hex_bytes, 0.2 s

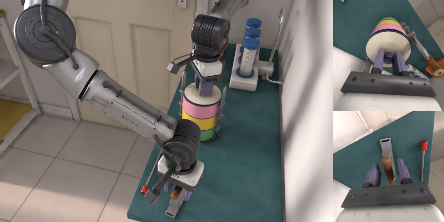R 36 621 397, 0 100 0, -88 0 47, 42. L 110 501 653, 1 100 0, -25 0 97, 24. Base. Camera 681, 0 67 74, 100 -1 0

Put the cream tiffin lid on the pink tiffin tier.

800800800800800800FB2804802808800800800923800800800
